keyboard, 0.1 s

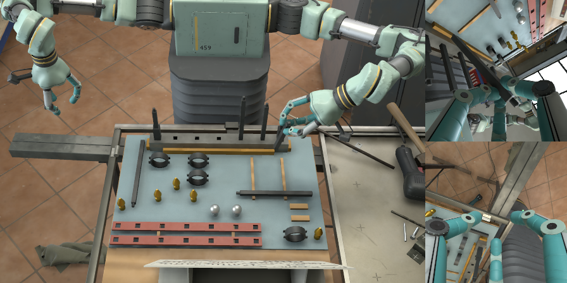R -409 940 916, 0 100 0, 14 0 99, 46, tips 0 -31 147, 27 16 147, -26 15 147. L 195 927 818, -73 68 4, -9 -4 -99, 11, tips 0 15 145, -8 -5 139, -16 -2 144. Base. Camera 1186, 0 77 64, 100 0 0

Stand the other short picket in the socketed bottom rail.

L> a21 f1 w9 k2 z7
